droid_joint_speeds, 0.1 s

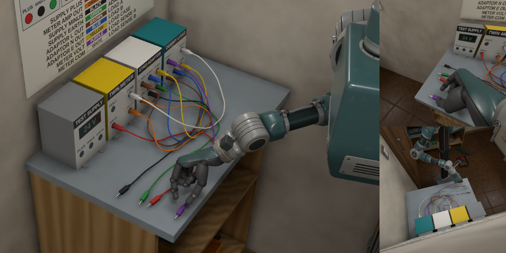R joints -19 37 -23 122 8 -41 69, 379 -98 41, 13 53 -84, 97 -25 -1, 8, tips 15 30 124, 15 64 126, 7 43 74, -10 41 66, -21 39 60. Torso joints 860. Base. Camera 216 921 1104, 12 -76 -63, -98 -20 6

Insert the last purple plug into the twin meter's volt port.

[-0.02, -0.04, 0.00, -0.04, -0.02, 0.03, -0.03, 0.91, 0.000, 0.000, 0.000, 0.000, 0.000, 0.000, 0.000, 0.000, 0.000, 0.000, 0.000, 0.000, 0.000, 0.000, 0.000, 0.000, 0.000, 0.000, 0.00]
